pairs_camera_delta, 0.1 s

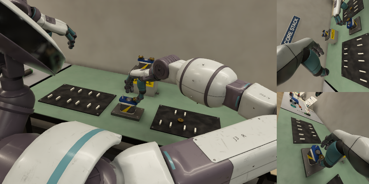R -20 10 979, -23 77 59, -53 -61 59, 54, tips 21 20 153, 34 95 155, 9 94 155. L -356 -211 960, -16 48 86, -93 21 -29, 68, tips 22 -14 154, 30 -102 155, 6 -102 155. Base. Camera 1412, 9 -89 -44

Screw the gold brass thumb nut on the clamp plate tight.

R: position x=+2 y=+2 z=+0 rotation rx=-3.0 ry=+6.5 rz=+2.2 grip=-19 thumb thumb_x=+0 thumb_y=+11 thumb_z=+0 index index_x=+0 index_y=-11 index_z=+0 middle middle_x=+0 middle_y=-11 middle_z=+0 | L: position x=+0 y=+0 z=+0 grip=+1 thumb thumb_x=+0 thumb_y=+0 thumb_z=+0 index index_x=+0 index_y=+0 index_z=+0 middle middle_x=+0 middle_y=-1 middle_z=+0 | base forward=+0 left=+0 turn_left=+0.0
